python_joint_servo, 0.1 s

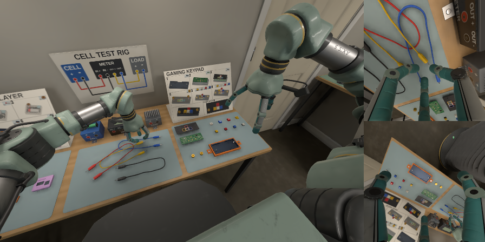R joints 109 76 -81 124 -125 142 86, 335 -381 284, 0 0 -100, 0 100 0, 142, tips 0 -82 147, 71 41 147, -71 41 147. L joints 80 12 -88 73 -128 99 32, 563 9 58, 1 -8 -100, 100 2 0, 26, tips 0 21 146, 18 -10 146, -18 -10 147. Torso joints 334. Base. Camera 101 -32 589, 65 -26 -71, -37 -93 0
right.servo_j([1.908, 1.330, -1.417, 2.163, -2.185, 2.472, 1.508])
right.gripper.move(0.142)
right.move_thumb(0.000, -0.082, 0.147)
right.move_index(0.071, 0.041, 0.147)
right.move_middle(-0.071, 0.041, 0.147)
left.servo_j([1.398, 0.202, -1.538, 1.274, -2.231, 1.731, 0.559])
left.gripper.move(0.026)
left.move_thumb(0.000, 0.021, 0.146)
left.move_index(0.018, -0.010, 0.146)
left.move_middle(-0.018, -0.010, 0.147)
torso.move(0.334)
base.move(0.000, 0.000, 0.000)

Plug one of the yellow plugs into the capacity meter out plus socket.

left.servo_j([1.397, 0.204, -1.544, 1.280, -2.229, 1.718, 0.524])
left.move_thumb(0.000, 0.020, 0.146)
left.move_index(0.018, -0.011, 0.147)
left.move_middle(-0.018, -0.011, 0.147)
